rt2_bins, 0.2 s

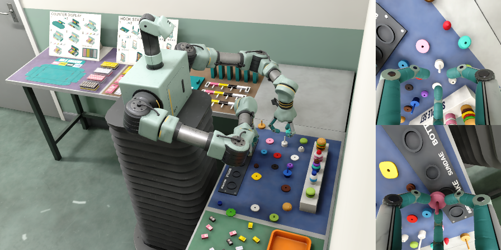R 355 96 48, 0 0 -100, -49 87 0, 29, tips 0 -25 133, 18 11 133, -19 11 133. L 493 218 77, -1 0 -100, 27 96 0, 36, tips 0 26 133, 23 -13 133, -23 -13 133. Base. Camera 732 -1162 1262, -36 69 -62, 92 37 -11

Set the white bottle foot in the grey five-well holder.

0 121 136 126 128 128 128 229 128 128 128 128 128 128 128 128 128 129 128 122 128 128 128 189 128 128 128 128 128 128 128 128 128 128 128 128
